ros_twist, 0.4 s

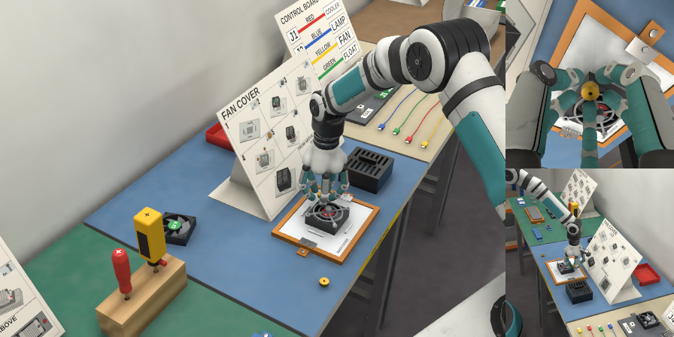R 670 -131 55, 0 0 -100, -100 1 0, 33, tips 0 -24 146, 24 -8 147, 14 20 147, -15 20 147, -23 -7 146. Base. Camera -108 618 922, 66 -46 -59, -58 -82 -1

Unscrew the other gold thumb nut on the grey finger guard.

twist: {linear: {x: 0.000, y: -0.003, z: 0.001}, angular: {x: 0.00, y: 0.00, z: 0.25}}
gripper: {position: 0.017}
thumb: {thumb_x: 0.000, thumb_y: 0.020, thumb_z: -0.002}
index: {index_x: -0.019, index_y: 0.007, index_z: 0.000}
middle: {middle_x: -0.011, middle_y: -0.012, middle_z: 0.000}
ring: {ring_x: 0.013, ring_y: -0.019, ring_z: 0.000}
little: {little_x: 0.017, little_y: 0.006, little_z: 0.000}
cmd_vel: {linear: {x: 0.000, y: 0.000}, angular: {z: 0.000}}
